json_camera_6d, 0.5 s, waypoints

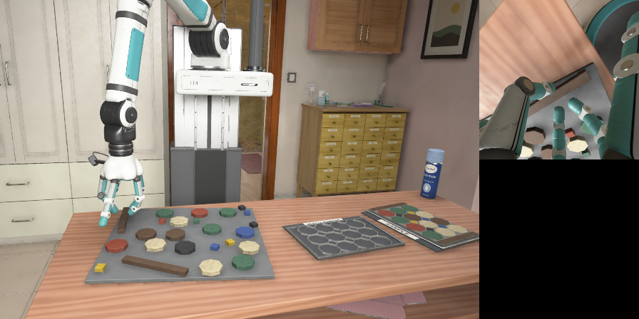R -306 129 930, -3 96 26, 98 -2 21, 29, tips 0 -23 147, 113 -37 129, 13 18 146, -13 18 146, -111 -36 131. Base. Camera 412, 4 -97 -26
{"arm": {"position": [-0.306, 0.129, 0.930], "rotation": [-0.205, -0.263, 0.943, 0.978, -0.021, 0.207], "gripper": 0.029, "thumb": [0.000, -0.023, 0.147], "index": [0.113, -0.037, 0.129], "middle": [0.013, 0.018, 0.146], "ring": [-0.013, 0.018, 0.146], "little": [-0.111, -0.036, 0.131]}, "base": [0.000, 0.000, 0.000]}

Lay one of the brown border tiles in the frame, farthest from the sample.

{"arm": {"position": [-0.306, 0.144, 0.934], "rotation": [-0.206, -0.261, 0.943, 0.978, -0.020, 0.208], "gripper": 0.029, "thumb": [0.000, -0.023, 0.147], "index": [0.113, -0.037, 0.129], "middle": [0.013, 0.018, 0.146], "ring": [-0.013, 0.018, 0.146], "little": [-0.113, -0.037, 0.129]}, "base": [0.000, 0.000, 0.000]}
